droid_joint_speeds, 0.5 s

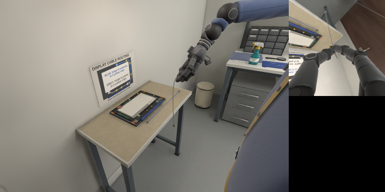R joints 102 87 -109 138 -45 13 8, 518 -271 1145, 18 66 -73, -75 57 33, 13, tips 0 -18 180, 15 -3 169, -15 40 178. Torso joints 846. Base. Camera 164 330 1468, 61 -59 -52, -72 -70 -5

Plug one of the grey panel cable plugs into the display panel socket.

[0.00, 0.00, 0.00, 0.00, 0.00, 0.00, 0.00, 1.00, 0.000, 0.000, 0.000, 0.000, 0.000, 0.000, 0.000, 0.000, 0.000, 0.000, 0.000, 0.000, 0.000]
